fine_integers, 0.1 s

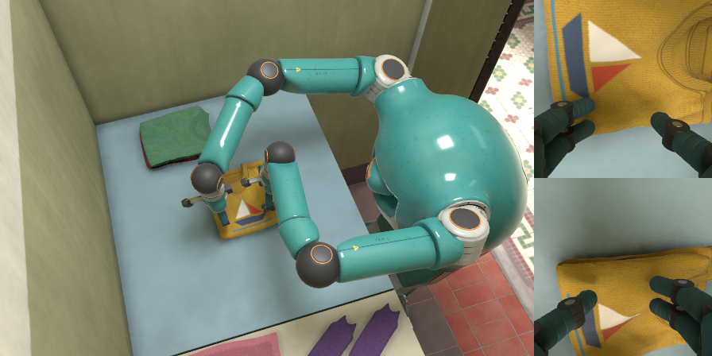R 568 -83 71, -9 -22 -97, 12 -97 20, 48, tips 0 -33 145, 12 32 146, -12 32 146. L 440 -99 68, 13 -18 -97, 3 -98 19, 51, tips 0 35 145, 12 -34 147, -12 -34 146. Base. Camera 598 665 1340, -12 -53 -84, -97 23 -2
56776,-8321,7057,29198,1647,-1562,4821,0,-3286,14505,1151,3245,14634,-1152,3246,14639,43982,-9907,6751,29466,600,1841,5144,0,3462,14541,1151,-3385,14662,-1151,-3400,14643,0,0,0

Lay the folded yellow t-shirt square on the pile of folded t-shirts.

57114,-11099,7836,29809,1253,-869,4931,0,-3401,14498,1152,3329,14629,-1151,3330,14634,44184,-12492,7386,30032,137,2442,4639,0,3289,14540,1152,-3191,14662,-1152,-3207,14643,12,-1,1
